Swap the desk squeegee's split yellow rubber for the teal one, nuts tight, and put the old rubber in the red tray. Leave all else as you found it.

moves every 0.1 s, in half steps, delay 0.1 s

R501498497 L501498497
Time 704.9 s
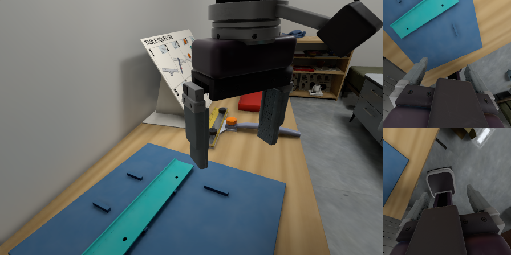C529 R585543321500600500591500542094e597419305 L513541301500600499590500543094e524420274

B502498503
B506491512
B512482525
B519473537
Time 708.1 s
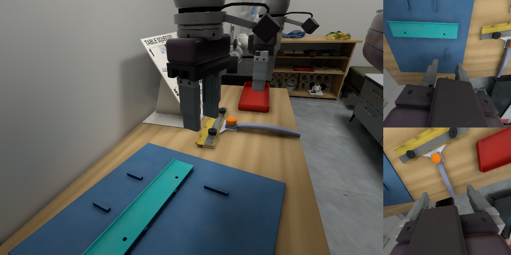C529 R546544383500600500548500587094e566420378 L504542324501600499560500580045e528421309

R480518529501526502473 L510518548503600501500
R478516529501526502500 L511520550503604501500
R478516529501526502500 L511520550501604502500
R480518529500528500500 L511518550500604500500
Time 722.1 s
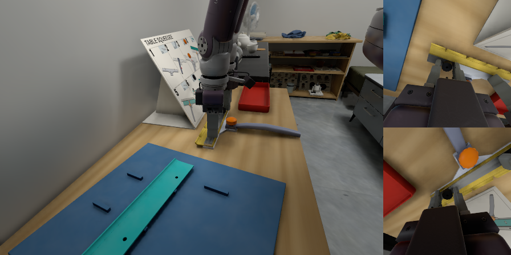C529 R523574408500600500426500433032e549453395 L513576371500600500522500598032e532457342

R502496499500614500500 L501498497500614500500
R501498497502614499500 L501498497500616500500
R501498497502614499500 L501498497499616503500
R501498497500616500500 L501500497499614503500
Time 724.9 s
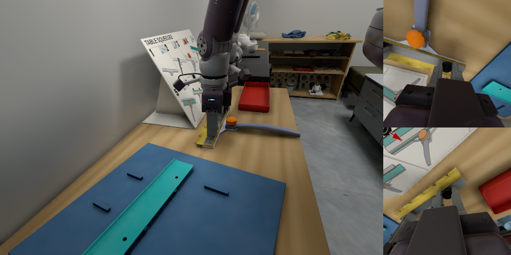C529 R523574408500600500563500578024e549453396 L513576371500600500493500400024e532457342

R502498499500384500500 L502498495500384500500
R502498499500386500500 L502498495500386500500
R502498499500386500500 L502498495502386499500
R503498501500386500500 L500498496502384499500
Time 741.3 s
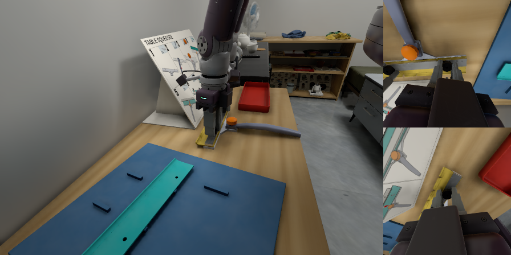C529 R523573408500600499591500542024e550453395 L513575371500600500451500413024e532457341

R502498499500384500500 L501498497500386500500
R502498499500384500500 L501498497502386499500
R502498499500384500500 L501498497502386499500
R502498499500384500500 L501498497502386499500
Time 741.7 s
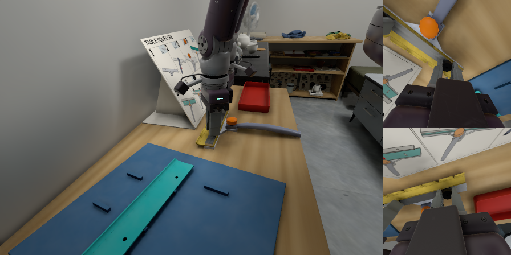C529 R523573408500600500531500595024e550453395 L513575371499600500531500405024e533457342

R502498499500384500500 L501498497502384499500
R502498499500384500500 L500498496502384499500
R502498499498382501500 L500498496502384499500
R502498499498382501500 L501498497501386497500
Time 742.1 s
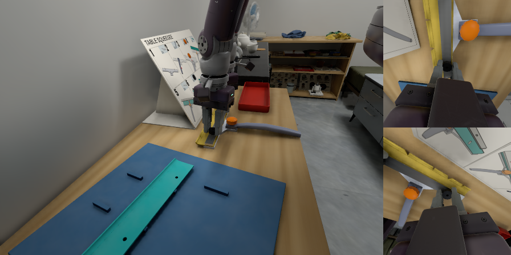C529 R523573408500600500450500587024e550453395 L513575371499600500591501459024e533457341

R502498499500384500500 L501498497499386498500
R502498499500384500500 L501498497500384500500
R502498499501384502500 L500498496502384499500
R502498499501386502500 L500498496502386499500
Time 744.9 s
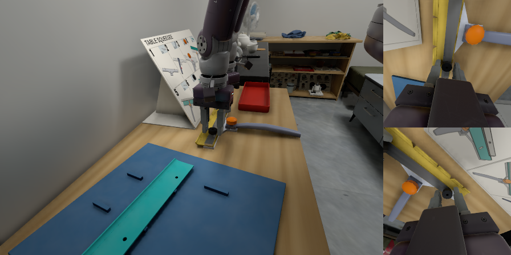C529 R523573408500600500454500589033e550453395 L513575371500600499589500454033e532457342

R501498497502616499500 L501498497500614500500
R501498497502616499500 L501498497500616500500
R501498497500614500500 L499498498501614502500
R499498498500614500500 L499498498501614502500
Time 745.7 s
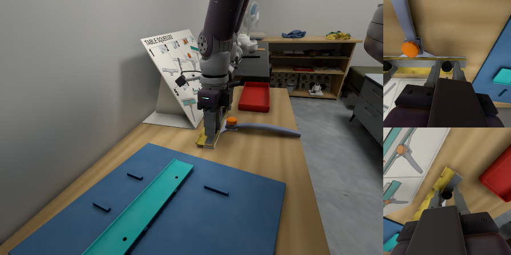C529 R523573408500600500592500538033e550453395 L513575371500600500446499416033e532457342

R501498497
R501498497500500500487 L502498499500500500487
hold
hold
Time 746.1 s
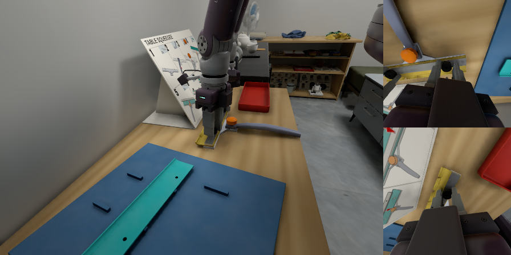C529 R523573408500600500596500529024e550453395 L513575371500600500438499421024e532457342

hold
R502498499500500500494
R502498499500470500500 L501498497502470499495
R502498499500426500500 L501498497502426499500
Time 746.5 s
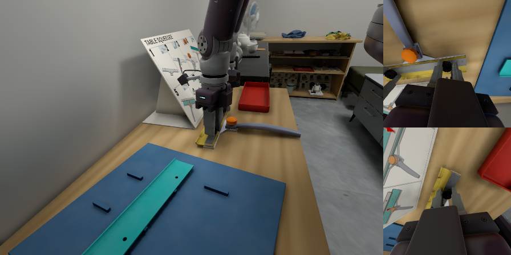C529 R523573408500600500595500531024e550453395 L513575371500600500440500420024e532457342

R501498497500396500500 L501498497500396500500
R502498499500386500500 L501498497500386500500
R502498499500384500500 L501498497500384500500
R502498499500384500500 L500498496502384499500
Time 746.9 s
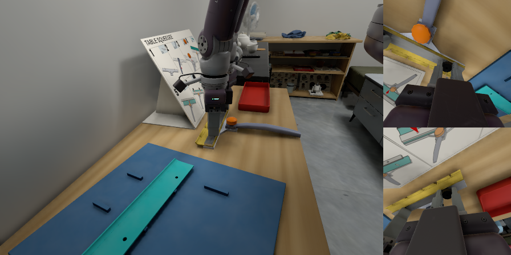C529 R523573408500600500549500587024e550453395 L513575371499600500510500400024e532456342

R502498499498384501500 L500498496502384499500
R502498499498386501500 L500498496502386499500
R502498499500386500500 L500498496499386498500
R502498499500384500500 L500498496499384498500
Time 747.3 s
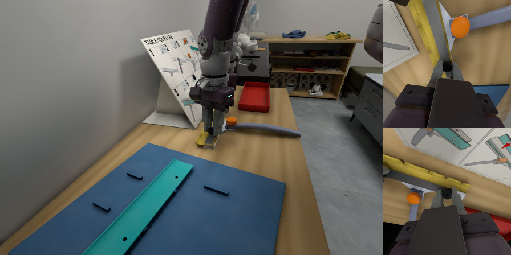C529 R523573408500600500468500595024e550453395 L513575371499600500581501441024e532456342

R500498500500384500500 L500498496500384500500
R501498502501386502500 L502498495500384500500
R503498501501386502500 L502498495502386499500
R503498501500386500500 L502498495501386497500
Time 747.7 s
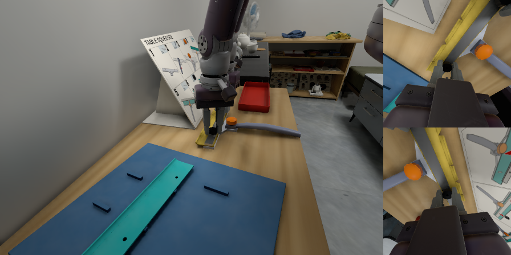C529 R523573408500600500408500540024e550453395 L513575371499600500598501521024e532457342

R502498499500384500500 L500498496501386497500
R502498499500384500500 L500498496499386498500
R502498499500386500500 L501498497500384500500
R502498499500386500500 L501498497500384500500
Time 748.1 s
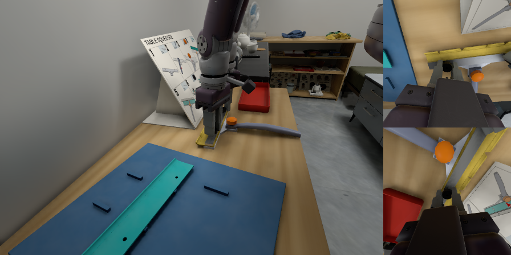C529 R523573408500600500405500468024e550453395 L513575371500600500559500581024e532457342

R502496499500414500500 L501496497502414499500
R502492499500458500500 L501494497502460499500
R499486498 L501488497
R501482497 L501482497
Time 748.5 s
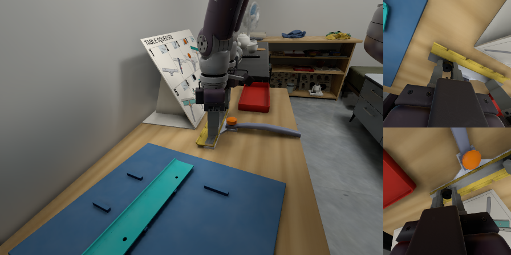C529 R523572408500600500440500420024e550453395 L513574371500600500503500600024e532456342

R501482497 L501482497
R502486499 L502486499
R500490500 L502490499
hold
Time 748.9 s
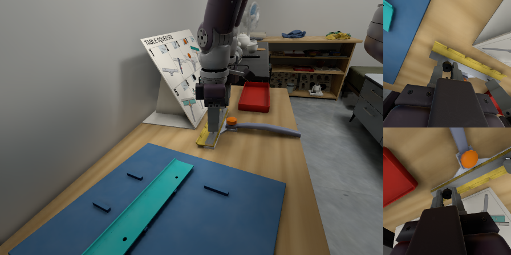C529 R523569408500600500440500420024e551450395 L513571371500600500503500600024e533454341

hold
hold
hold
hold
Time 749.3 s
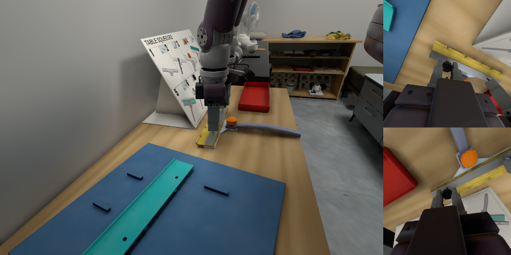C529 R523569408500600500440500420024e551450395 L513571371500600500503500600024e533453341

hold
hold
hold
R509500496501512502500 L507500495500510500500
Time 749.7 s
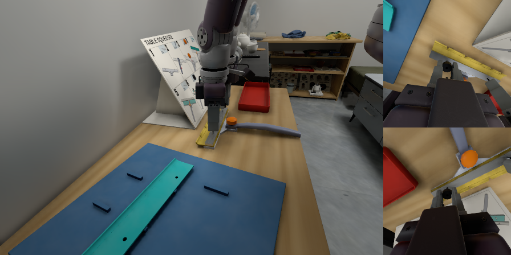C529 R523569408501600500440500420024e551450395 L513571371500600500503500600024e533453341

R518502492501528502500 L516502493500526500500
R533504490500550500500 L532504488500550500500
R544504487500570500500 L545506482498570501500
R554508483500582500500 L552510479498582501500
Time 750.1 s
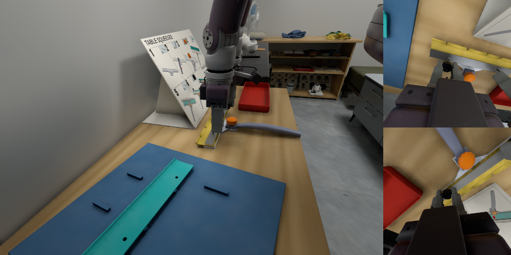C529 R527570407500600500421500439024e552449395 L517572369500600500529500596024e534453341

R554512483500584500500 L552514479500584500500
R543516488499568498500 L543518483500568500500
R529520491501546497500 L527522488500546500500
R515522494501524497500 L515524494500524500500
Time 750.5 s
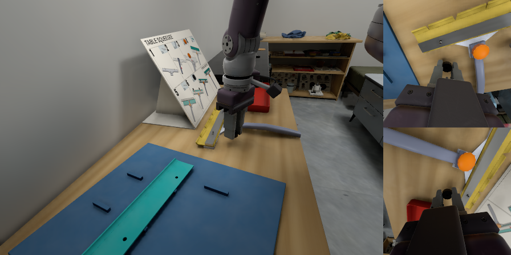C529 R537573404500600500401500488024e554449396 L527575365500600500574501567024e539452343

R507522495 L505522496
R503516497 L501516497
R501510497501500502500 L501508497
L502502499
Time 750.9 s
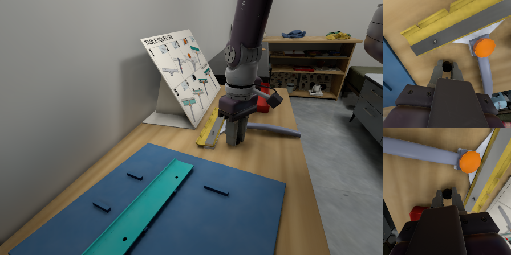C529 R538578404501600500400501495024e553453396 L528580365500600500578500562024e539456344

hold
hold
R500498500 L501498497
hold
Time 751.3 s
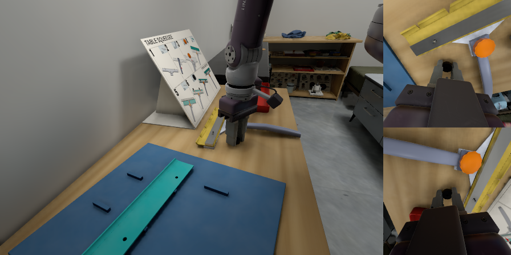C529 R538578404500600500400500495024e553454396 L528580365499600500578501562024e539457344

hold
hold
R501498497500500500515 L500498500500500500514
R501498497500500500514
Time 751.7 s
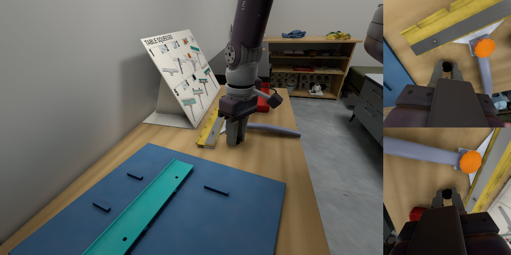C529 R538578404500600500400500495030e553454396 L528580365500600500578500562025e539456344

hold
L501498497
R502494499 L501496497
R501488497 L501492497
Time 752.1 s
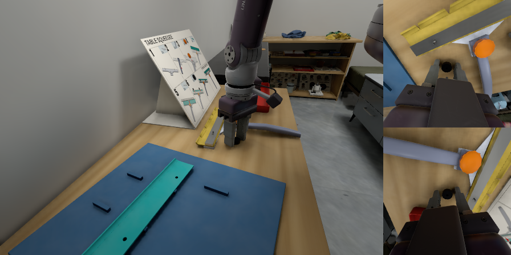C529 R538578404500600500400500495038e553454396 L528580365500600500578500562038e539457344

R499478498 L501482497500502500500
R498466496500502500500 L499468498500506500500
R492458497500506500500 L494460501500516500500
R478460495500512500500 L485460505500532500500
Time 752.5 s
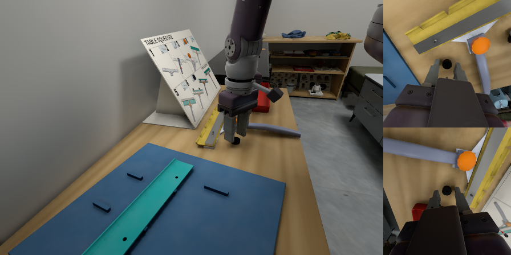C529 R538573404500600500400500496038e554450395 L527575365500600500580500560038e540453343

R462470493500520500522 L472470510500554500503
R444484492500528500500 L459482516500576500500
R435496492500532500500 L453494518498588501500
R435500492500532500500 L453496518501588502500
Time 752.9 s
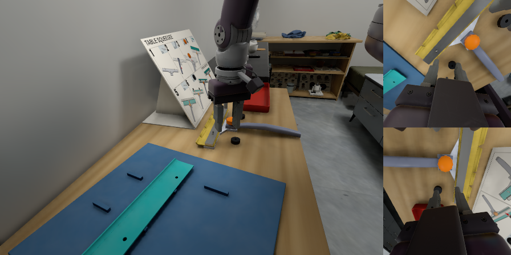C529 R529568403500600500401500512038e553446393 L521570368500600500598500520041e537450341

R446500491500528500500 L463498514501574502500
R464498492500520500500 L475498509501552502500
R480498494501510502500 L486498504501530502500
R492498497501504502500 L495496502501512502500
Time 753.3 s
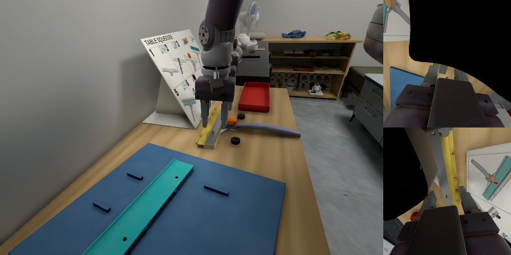C529 R519568401501600500405501530060e549449390 L513570371500600500596500473041e534452341

hold
L501500497500500500500
hold
hold
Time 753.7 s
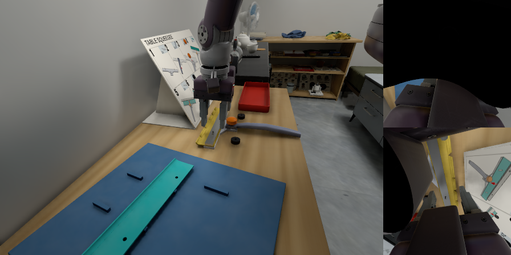C529 R518568401500600500405500531060e549450390 L513570371500600500595500470041e533452341

hold
R501502497 L502500499
R501508497 L502504499
R501516497 L502510499
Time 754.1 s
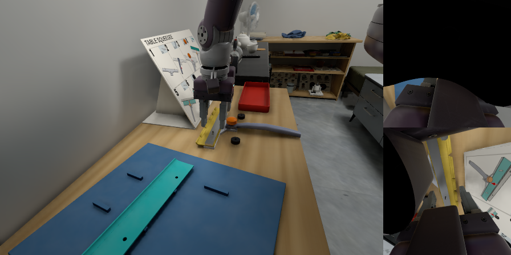C529 R518568401500600500405500531060e549450390 L513570371500600500595500470041e533453341

R501522497 L502516499500502500500
R502528499 L502520499
R502528499 L501522497
R502524499 L501520497
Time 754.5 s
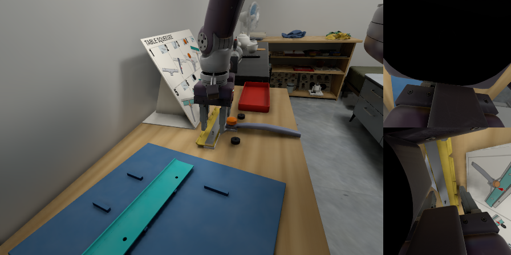C529 R518574401500600500405500531060e547454390 L513574371500600500595500469041e533456342

R499518498 L499516498
R501510497 L501512497
R501504497 L501508497
hold
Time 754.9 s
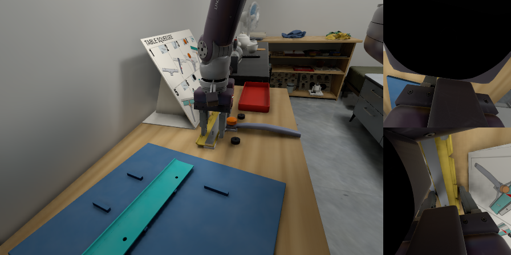C529 R518578401500600500405500531060e546458390 L513578371500600500595500469041e532459342

hold
L502498499500500500474
hold
hold
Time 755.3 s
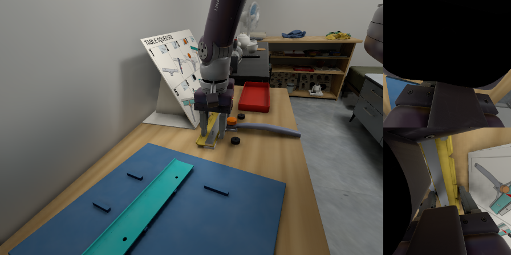C529 R518578401500600500405500531060e546458390 L513578371500600500595500469026e532460343

hold
hold
hold
L499498498500500500490
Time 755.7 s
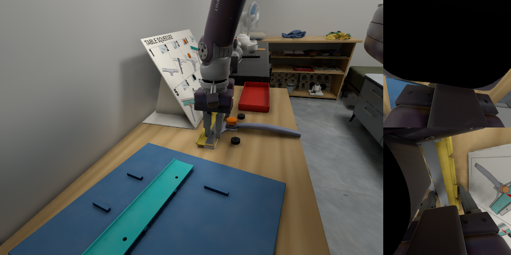C529 R518578401500600500405500531060e546458390 L513578371500600500595500469022e532460343

R501500497500500500485
hold
hold
R502500499
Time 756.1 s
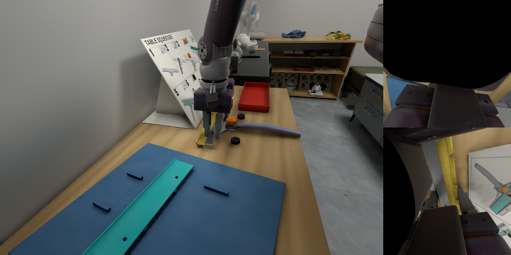C529 R518578401500600500405500530051e546458390 L513578371500600500595500469022e532460343

hold
R502500499501500502492 L502496499
L502490499
L502482499
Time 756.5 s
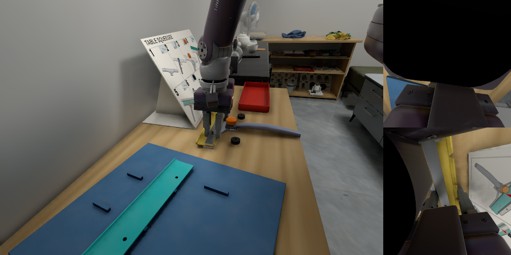C529 R518578401500600500405500531050e546458390 L513578371500600500595500469022e532460343

L501476497
L499466494
L497460488
L488462473
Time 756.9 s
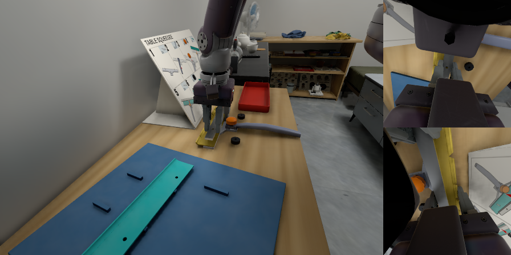C529 R518578401500600500405500531050e546458390 L513572371500600500595500469022e533455342

L477470453
R501496497 L468482427
R501492497 L460492406
R501482497 L456498391
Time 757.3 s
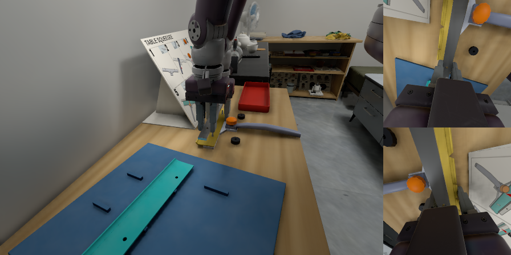C529 R518577401500600500405500531050e546458390 L508567362500600500595500469022e529448336

R502474499 L456500382
R502466499 L456500375
R503460503 L455498373
R516458517 L452500377
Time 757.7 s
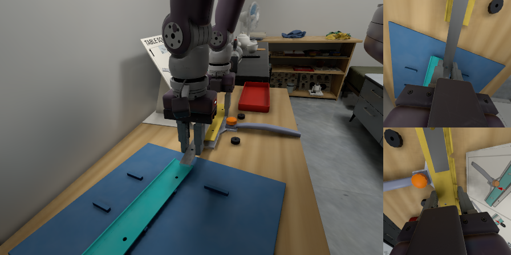C529 R518573401500600500405500530050e548454390 L499567338501600501595500469022e520445322

R531462536 L444500389497502503500
R552476562 L432500410496506502500
R570490585 L416500434496510502500
R581500598 L402500461498514501500
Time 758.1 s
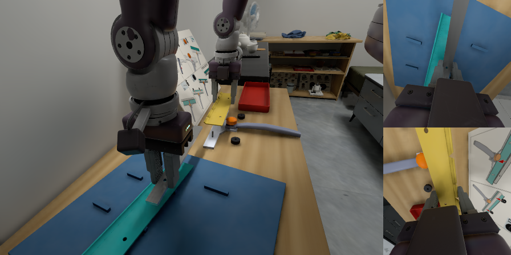C529 R524566409500600500405499530050e553446395 L487567316500600501595500467022e511444306

R585504602 L394500477499514503500
R588504605 L394500484499514503500
R588504605 L406500485499514503500
R587504603 L430500490501510502500
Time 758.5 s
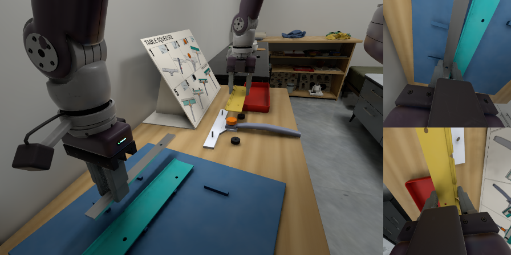C529 R543566433499600500405499530050e564446410 L464568309501600500590499457022e503452300

R586504604 L456500495501506502500
R581502598 L479498498
R574502588 L493498499499502503500
R555502565
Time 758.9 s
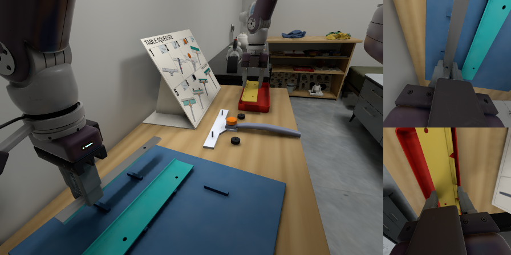C529 R560567454499600500405500530050e577449424 L455568308500600500589500453022e500457298

R535502539
R517500519
L501498497
R500498500500500500500
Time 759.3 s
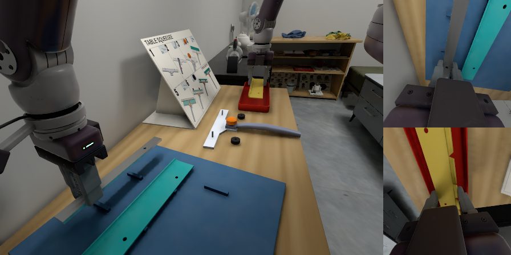C529 R567568461500600500405500530050e583451429 L455568308500600499588500453022e500457298

hold
R501498497
hold
hold
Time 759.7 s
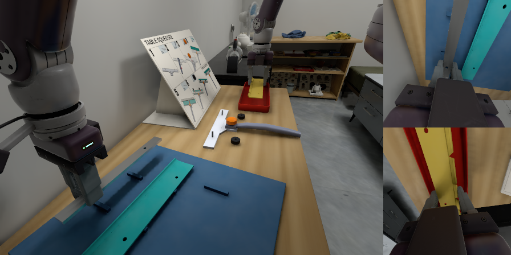C529 R567568461500600500405500530050e583451429 L455568308500600499588500453022e500457298

hold
R501504497 L502502499
R499512498 L503506501
R500526500 L503514503
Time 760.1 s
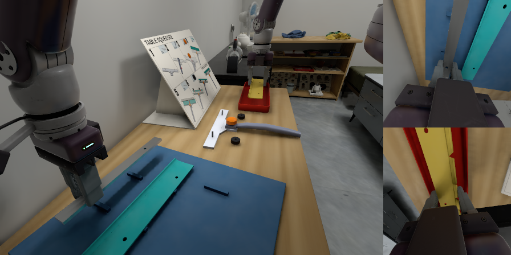C529 R567569461500600500405500530050e583451429 L455569308500600499588500453022e500457298

R500534500 L506522504502500499500
R502536499 L506524504
R501530497 L503522503
R501520497 L504520500
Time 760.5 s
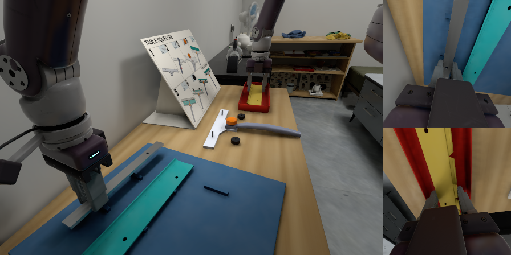C529 R566576462500600500405500530050e582458430 L456573309500600500588500453022e499461299

R501510497 L502516499
L501510497
R501500497500500500514 L501506497501500502517
R502498499500500500512
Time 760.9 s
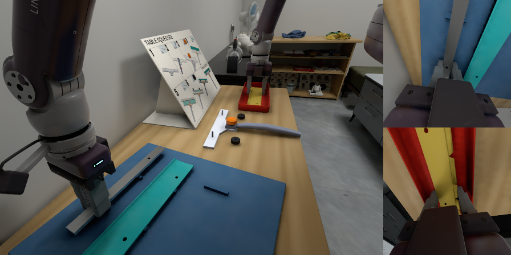C529 R566578461500600500405500530050e582460431 L456577309500600500588500453022e499464299

L502498499500500500500
hold
R501498497
hold
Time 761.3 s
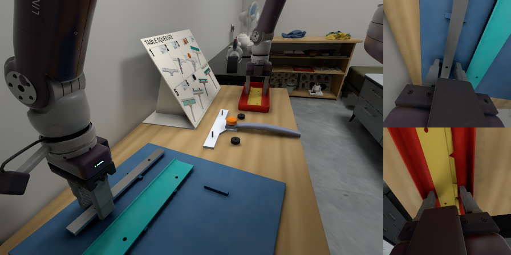C529 R567578462500600500405500530062e582460431 L456577309500600500588500453039e499464299

hold
hold
R501490497 L502492499
R501482497 L504482498
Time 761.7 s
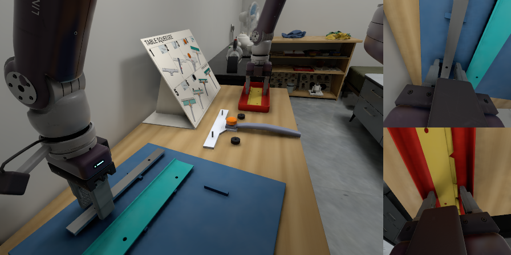C529 R566578461500600500405500530062e582460431 L456577309500600500588500453039e499464299

R499468498 L505468498
R496456495 L511460495
R483454481 L525464491
R468460468500500500518 L538474487500500500530
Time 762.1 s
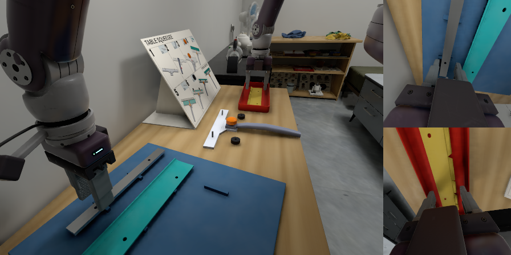C529 R566571461500600500405500530062e582455429 L458570309500600500588500453039e500459299

R449472450 L549484487
R434482435 L555492486
R424490427 L557496486
R421492426 L554498485
